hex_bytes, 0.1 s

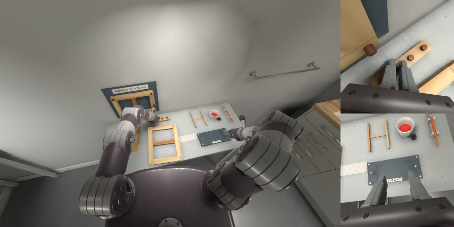R 394 751 403, -14 84 53, 97 0 25, 48. L -110 901 613, 29 84 45, 84 1 -55, 13. Base. Camera 941, 0 80 59, 100 0 0

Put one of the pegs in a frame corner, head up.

8008008008008008007E382D8097BB800800800FFC800800800
